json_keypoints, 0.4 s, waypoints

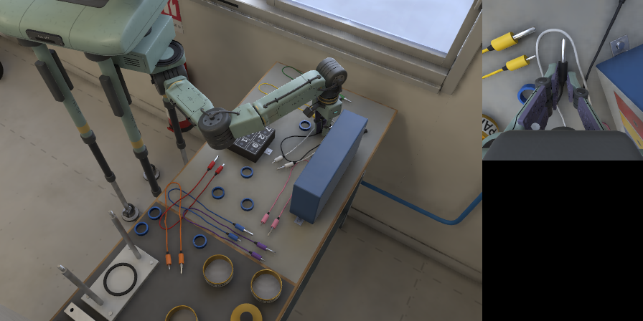R 780 -8 922, 5 0 -100, 75 -66 3, 12. Base. Camera 808 -895 1963, -20 54 -82, 95 31 -3
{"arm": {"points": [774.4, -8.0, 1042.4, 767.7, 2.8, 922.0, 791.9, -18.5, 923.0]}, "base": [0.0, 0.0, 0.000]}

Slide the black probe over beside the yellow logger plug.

{"arm": {"points": [774.5, -8.0, 1042.4, 762.2, 7.7, 921.8, 797.7, -23.3, 923.3]}, "base": [-0.2, 0.0, 0.000]}
